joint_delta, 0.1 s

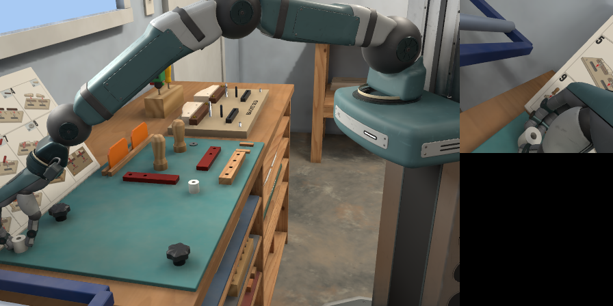R joints -2 68 57 16 16, 835 46 829, 3 17 -98, 98 -20 0, 16, tips 15 29 124, 24 61 125, 6 61 125. Torso joints 638. Base. Camera 612 814 1284, -21 -90 -39, -97 24 -3

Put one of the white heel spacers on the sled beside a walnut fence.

R505475520503499485t501511497i499495498m500493497
